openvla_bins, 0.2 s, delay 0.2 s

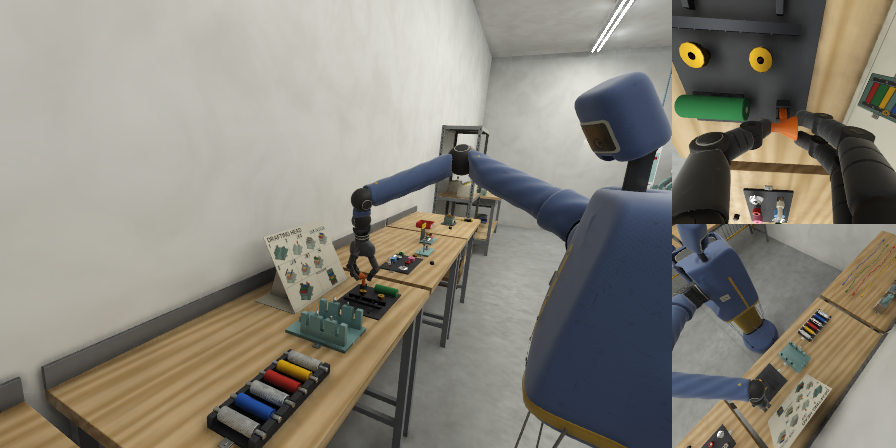R 120 223 1478, 7 91 42, -88 -14 46, 27, tips 0 -26 176, 15 24 178, -15 24 178. Base. Camera 1455, 5 -98 -21

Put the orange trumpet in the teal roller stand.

122 99 110 128 128 128 21 128 128 128 128 128 128 128 128 128 128 128 128
